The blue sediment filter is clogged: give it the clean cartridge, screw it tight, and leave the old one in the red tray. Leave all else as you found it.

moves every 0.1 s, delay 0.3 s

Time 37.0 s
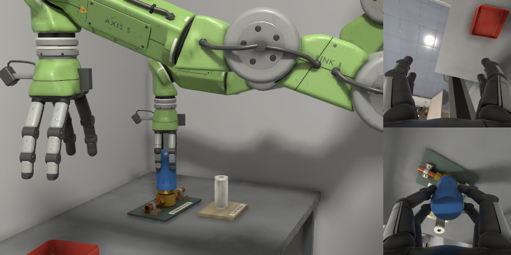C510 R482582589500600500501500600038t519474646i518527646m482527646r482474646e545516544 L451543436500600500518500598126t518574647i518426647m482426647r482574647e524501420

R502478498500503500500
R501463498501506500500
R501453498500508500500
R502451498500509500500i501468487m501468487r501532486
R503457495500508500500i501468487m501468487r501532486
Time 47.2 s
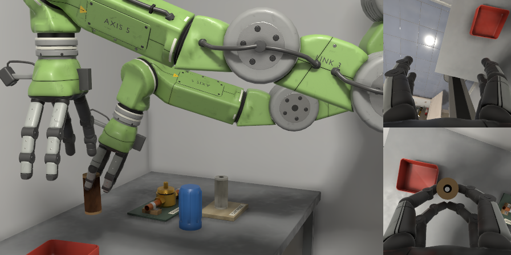C510 R447576509460592501503500600029t518478647i518524646m482506641r482493642e548531505 L451543436500600500518500598126t518574647i518426647m482426647r482574647e524501420

R489517476499495501500
R495519488499497501500
R499515496
R501509500
hold
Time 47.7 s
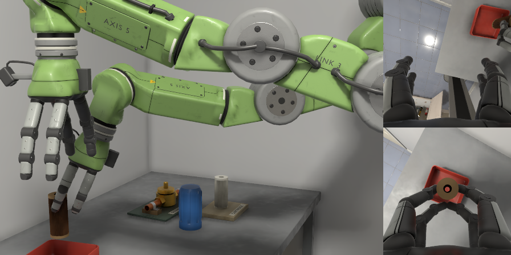C510 R438580489459591496490500600029t518478647i518524646m482506641r482493642e541527499 L451543436500600500518500598126t518574647i518426647m482426647r482574647e524501420

hold
hold
hold
hold
R502499501
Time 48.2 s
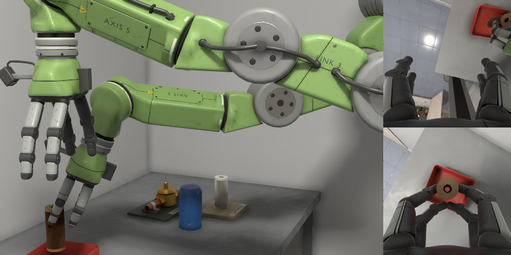C510 R437585488458591495489500599029t518478647i518524646m482506641r482493642e541529499 L451543436500600500518500598126t518574647i518426647m482426647r482574647e524501420

R502499502
hold
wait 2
R501507500
R501516500
R502522500
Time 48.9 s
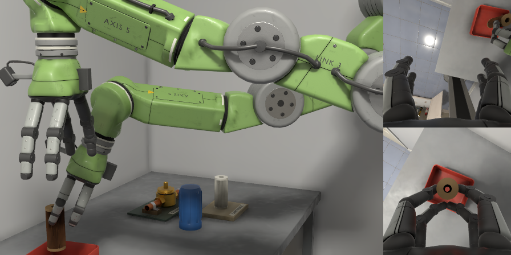C510 R437585488458591495489500599029t518478647i518524646m482506641r482493642e541529499 L451543436500600500518500598126t518574647i518426647m482426647r482574647e524501420

R502524500
R502520500
R502511501
R502504501
R502501500
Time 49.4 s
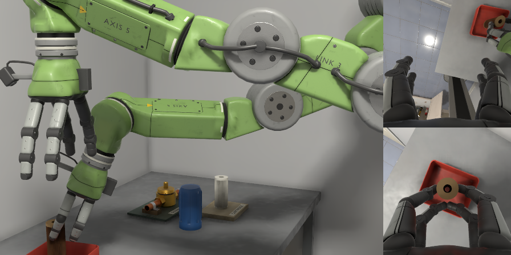C510 R437595488459591495489500599029t518478647i518524646m482506641r482493642e540531499 L451543436500600500518500598126t518574647i518426647m482426647r482574647e524501420

hold
hold
Rt500512497i500483495m500497499r500503499
Rt500504499i500494499m500499500r500501500
Rt500499500i500501500m500501500r500499500
Rm500501500r500499500
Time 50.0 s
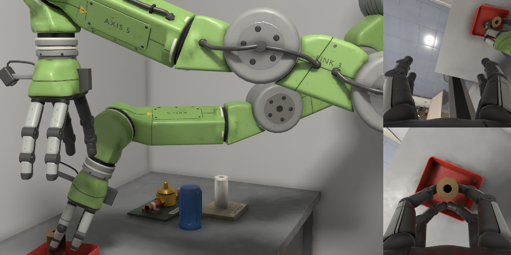C510 R437597488458591495489500599029t518478647i518524646m482506641r482493642e540531499 L451543436500600500518500598126t518574647i518426647m482426647r482574647e524501420

Rt500499500i500502500m500502500r500498500
Rt500498500i500502500m500503500r500497500
Rt500495499i500506500m500509501r500491501
Rt500490499i500509500m500519503r500482503
Rt500493500i500507500m500519504r500482504
Rt500497500i500502500m500516503r500486503
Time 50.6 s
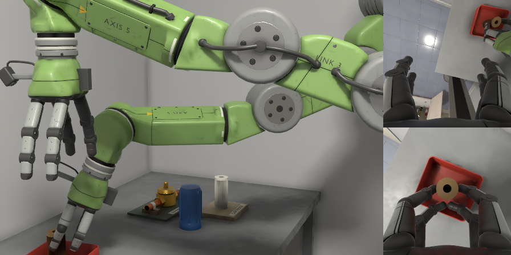C510 R437598488458591495489500599037t518474647i518527647m482510642r482489642e540531499 L451543436500600500518500598126t518574647i518426647m482426647r482574647e524501420

Ri500499500m500509502r500492502
hold
R502498501r500497500
R505491501m500501500
R509482501m500501500
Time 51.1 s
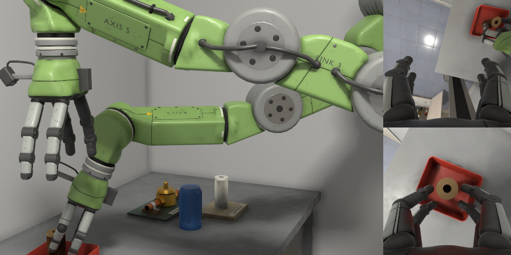C510 R437598488458591495489500599049t518468647i518533647m482530646r482470646e540531499 L451543436500600500518500598126t518574647i518426647m482426647r482574647e524501420

R514472502500501500500
R519466505
R525469514500503499500
R531476525500506498500
R537482535500509498500
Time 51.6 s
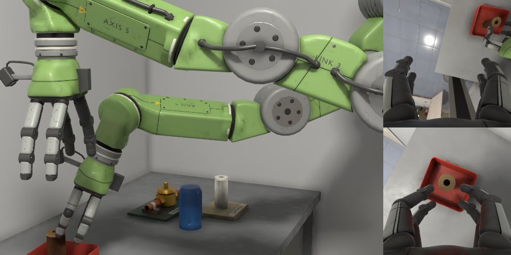C510 R442588489458591496490500600048t518468646i518532647m482532646r482468646e544533499 L451543436500600500518500598126t518574647i518426647m482426647r482574647e524501420

R541486542500511498500
R543490545500512498500
R544494545500514498500
R545498546501515497500
R544499546501516497500
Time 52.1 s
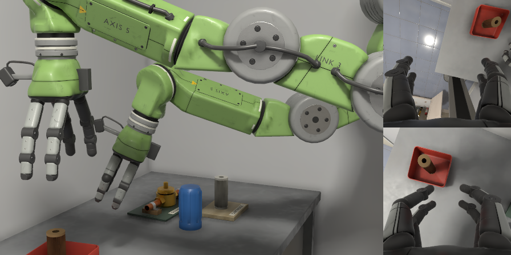C510 R463577508459591502507501600048t518468646i518532647m482532646r482468646e563539506 L451543436500600500518500598126t518574647i518426647m482426647r482574647e524501420

R544500546501516498500
R544501546501516499500
R545501546501516499500
R545500545501516500500
R545501545501516500500
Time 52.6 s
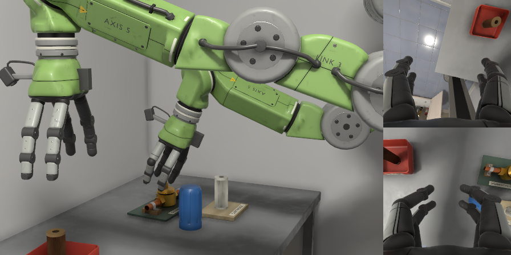C510 R484576530463592512532501595048t518468646i518532647m482532646r482468646e578542509 L451543436500600500518500598126t518574647i518426647m482426647r482574647e524501420

R544502546502515500500
R544506545502513500500
R544511544502512500500
R540513540501511501500
R534513534501508501500
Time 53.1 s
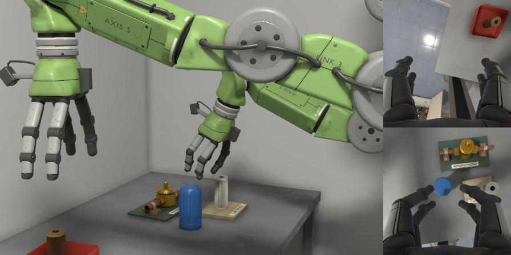C510 R508577555466591523557500582048t518468646i518532647m482532646r482468646e593544508 L451543436500600500518500598126t518574647i518426647m482426647r482574647e524501420

R525509525502505500500
R517506516501503499500
R509503508
R503501502501501500500
hold
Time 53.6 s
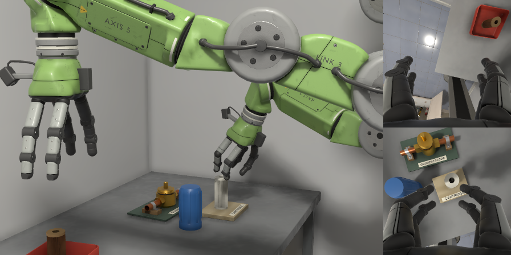C510 R525583573469591528568501573048t518468646i518532647m482532646r482468646e600546505 L451543436500600500518500598126t518574647i518426647m482426647r482574647e524501420

hold
R501499500
hold
R500503501
R498509503
R495516505
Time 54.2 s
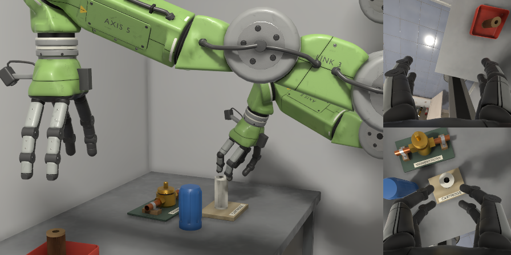C510 R526583575469590529569500573048t518468646i518532647m482532646r482468646e600547505 L451543436500600500518500598126t518574647i518426647m482426647r482574647e524501420

R493522507
R494522506
R496516505500500500500
R498509503
hold
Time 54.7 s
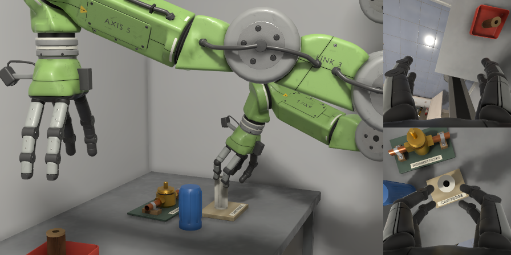C510 R524591577469591529569500572048t518468646i518532647m482532646r482468646e598549507 L451543436500600500518500598126t518574647i518426647m482426647r482574647e524501420

R501500499
hold
hold
hold
hold
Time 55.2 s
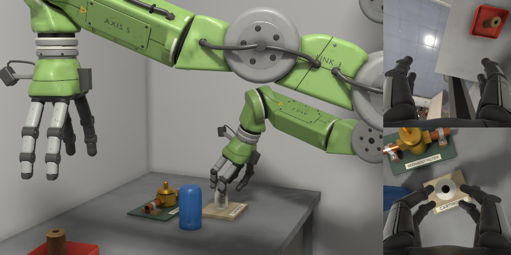C510 R523595579470591529569500572048t518468646i518532647m482532646r482468646e597549508 L451543436500600500518500598126t518574647i518426647m482426647r482574647e524501420

R500499499
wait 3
Rt500505500i500494500m500495500r500505500
Rt500511500i500489500m500489500r500511500
Rt500512500i500488500m500488500r500512500
Rt500504500i500496500m500496500r500504500
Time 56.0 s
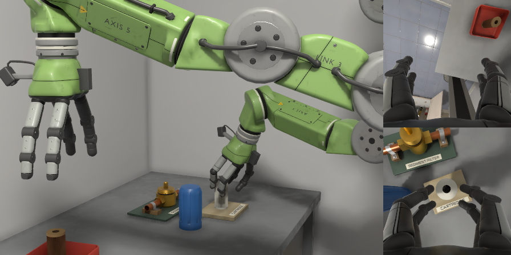C510 R522595578469591529569500573048t518468646i518532647m482532646r482468646e597549508 L451543436500600500518500598126t518574647i518426647m482426647r482574647e524501420

Rt500506497i500489496m500492497r500508497
Rt500515494i500476490m500481492r500519492
Rt500524490i500466484m500470486r500530486
Rm500476489r500523489
R501495499t500526490i500466485m500485493r500515493
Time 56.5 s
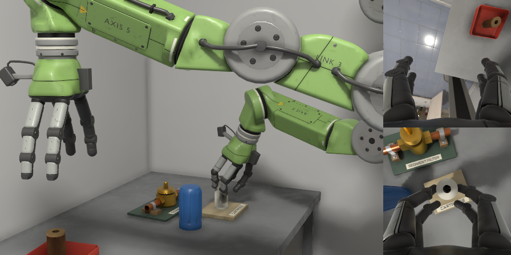C510 R522595578469591529569500573032t518476647i518524647m482521646r482479646e597549508 L451543436500600500518500598126t518574647i518426647m482426647r482574647e524501420

R501487499t500523491i500469487m500489495r500511495
R499476500500499500500t500516495i500478493m500498500r500503500
R496467501500498500500t500511497i500483495m500503502r500498502
R487464503500497500500t500512496i500481494m500501501r500499501
R475468505500496500500t500512496i500482494
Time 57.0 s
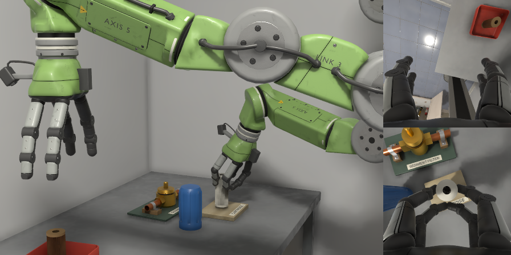C510 R522593578469591529569500573029t518478646i518523646m482505640r482494640e597549508 L451543436500600500518500598126t518574647i518426647m482426647r482574647e524501420

R462478508499495500500t500511497i500484496m500502501r500498501
R450489512499494500500
R446497512500494500500i500483495m500501500r500499500
R449500511500495501500t500513496i500481494m500498499r500502499
R460501509500496501500t500515495i500479493m500495498r500504498
